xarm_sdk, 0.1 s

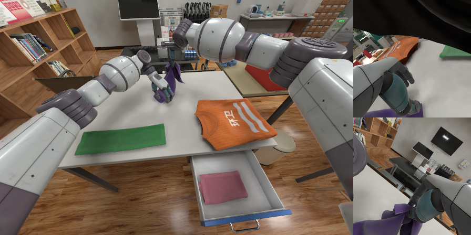R 1007 -56 1001, 18 3 -98, 97 17 18, 1, tips 21 46 154, 29 68 155, 5 67 155. L 830 21 852, -7 -9 -99, 58 81 -11, 52, tips 22 -22 153, 30 -94 154, 6 -94 155. Base. Head -6 49. Camera 225 -8 1350, 66 -6 -75, -10 -100 0
right.set_servo_cartesian([1006.5, -55.7, 1000.8, 169.5, 0.0, 100.1])
right.set_gripper_position(9)
right.move_thumb(21.4, 46.2, 154.1)
right.move_index(29.1, 68.3, 154.9)
right.move_middle(5.3, 67.3, 155.4)
left.set_servo_cartesian([830.1, 20.9, 852.1, -173.8, -0.2, 144.6])
left.set_gripper_position(370)
left.move_thumb(21.6, -21.8, 153.4)
left.move_index(29.6, -94.0, 154.5)
left.move_middle(6.3, -94.2, 154.5)
base.move(0.0, 0.0, 0.0)
head.move(-5.6, 48.8)

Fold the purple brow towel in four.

right.set_servo_cartesian([1002.2, -51.7, 998.4, 170.0, -0.1, 100.1])
right.set_gripper_position(0)
right.move_thumb(24.9, 77.4, 141.5)
right.move_index(28.8, 50.3, 147.3)
right.move_middle(6.5, 55.5, 149.6)
left.set_servo_cartesian([833.1, 19.6, 846.4, -173.8, -0.2, 144.6])
left.set_gripper_position(372)
left.move_thumb(21.5, -22.0, 153.4)
left.move_index(29.8, -94.8, 154.7)
base.move(-0.1, 0.0, 0.0)
head.move(-5.7, 48.8)
